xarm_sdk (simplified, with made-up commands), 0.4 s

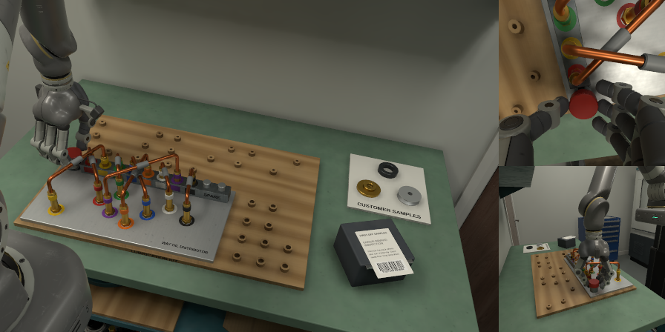R 570 225 71, 0 0 -100, -98 19 0, 39, tips 0 -30 176, 30 28 178, 0 32 179, -30 28 178. Base. Camera -120 -318 758, 75 13 -65, 25 -96 9
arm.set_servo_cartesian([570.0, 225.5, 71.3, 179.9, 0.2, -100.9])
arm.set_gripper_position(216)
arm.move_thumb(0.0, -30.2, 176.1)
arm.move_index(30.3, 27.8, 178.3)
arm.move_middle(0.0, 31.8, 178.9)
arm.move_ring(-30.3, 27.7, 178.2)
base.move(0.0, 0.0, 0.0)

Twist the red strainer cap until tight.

arm.set_servo_cartesian([571.4, 225.2, 71.2, 179.9, 0.2, -100.9])
arm.set_gripper_position(116)
arm.move_thumb(0.0, -2.5, 164.3)
arm.move_index(30.3, 14.3, 173.1)
arm.move_middle(0.0, 14.2, 172.8)
arm.move_ring(-30.3, 15.2, 174.0)
